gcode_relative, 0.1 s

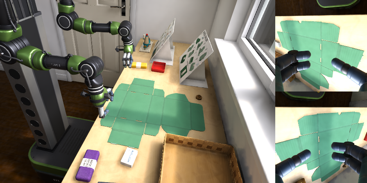R 415 -188 129, 15 50 -85, -9 87 49, 40, tips 0 -29 129, 12 28 131, -12 28 131. L 415 188 128, 15 -50 -86, 9 87 -49, 40, tips 0 29 130, 12 -28 130, -12 -28 130. Base. Camera 650 -796 698, -14 79 -60, 98 21 5

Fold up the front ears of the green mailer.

T1 G91 G1 X0.1 Y0.0 Z-8.3 A0.0 B0.0 C0.0 S40.0
T2 G91 G1 X0.1 Y0.0 Z-8.6 A0.0 B0.0 C0.0 S40.3
